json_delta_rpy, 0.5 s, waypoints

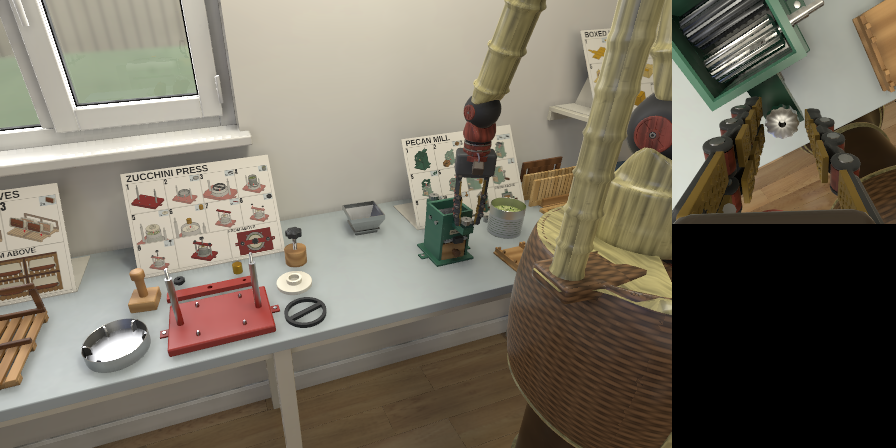R 424 96 166, 1 0 -100, -39 -92 -1, 37. Base. Camera -458 631 690, 86 -18 -48, -22 -98 -4

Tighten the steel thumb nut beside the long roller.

{"arm": {"position": {"x": 0.1, "y": 0.6, "z": -0.5}, "rotation": {"roll": -0.6, "pitch": 0.2, "yaw": 64.7}}, "base": {"forward": 0.1, "left": -0.2, "turn_left": 0.0}}
